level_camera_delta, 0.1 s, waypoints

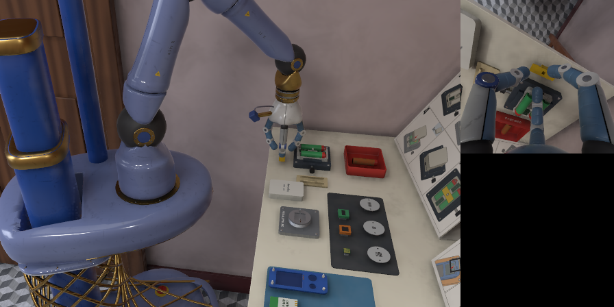R 151 634 1007, 1 100 0, 15 0 99, 31, tips 0 -21 146, 22 13 146, -22 13 146. Base. Camera 681, 1 54 84, 100 -2 0

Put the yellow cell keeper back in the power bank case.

R500510500500500500488t500501499i495497498m506497498 B500500500
